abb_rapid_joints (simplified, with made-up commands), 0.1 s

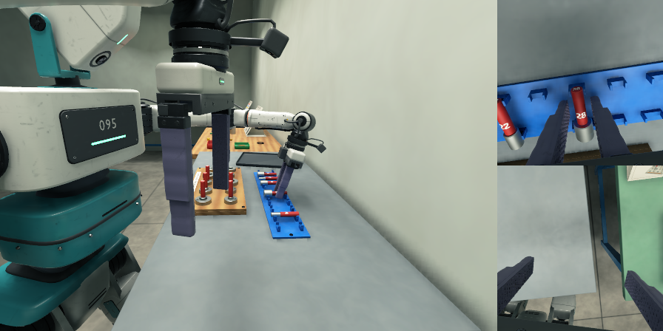R joints 120 37 -91 98 116 -103 64, 420 -160 226, 0 0 -100, 0 -100 0, 128. L joints 88 49 -87 69 -83 104 36, 489 363 27, -27 -7 -96, 26 -97 0, 31. Torso joints 335. Base. Camera 534 -454 367, -18 94 -29, 98 19 2
T_ROB_R: MoveAbsJ [119.8,37.1,-91.2,98.0,116.3,-102.9,63.7], v10, fine, tool0;
T_ROB_R: g_MoveTo 128.0;
T_ROB_L: MoveAbsJ [87.6,49.1,-86.6,68.5,-82.8,104.1,35.5], v10, fine, tool0;
T_ROB_L: g_MoveTo 30.6;
Set_torso [335.3];
Set_base [0.0,0.0,0.0];

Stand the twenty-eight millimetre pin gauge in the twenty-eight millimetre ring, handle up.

T_ROB_L: MoveAbsJ [87.4,49.1,-86.6,68.6,-82.9,103.8,35.5], v30, fine, tool0;
